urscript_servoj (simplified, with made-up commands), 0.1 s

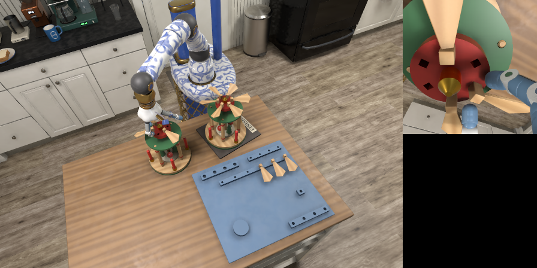R joints 26 34 -23 69 7 81 47, 452 -355 238, -9 -5 -100, -6 -100 6, 96, tips 0 -115 125, 23 13 146, -23 13 147. Torso joints 571. Base. Camera 1165 -352 1033, -59 16 -79, 36 93 -8
servoj([0.4533, 0.5953, -0.4011, 1.1991, 0.1261, 1.4108, 0.8178])
rq_move(83)
set_thumb([0.000, -0.115, 0.125])
set_index([0.023, 0.013, 0.146])
set_middle([-0.023, 0.013, 0.147])
set_torso([0.571])
set_base([0.000, 0.000, 0.0000])

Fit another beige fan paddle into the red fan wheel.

servoj([0.4536, 0.5871, -0.4010, 1.1753, 0.1224, 1.4411, 0.8118])
rq_move(82)
set_base([0.000, 0.000, 0.0005])
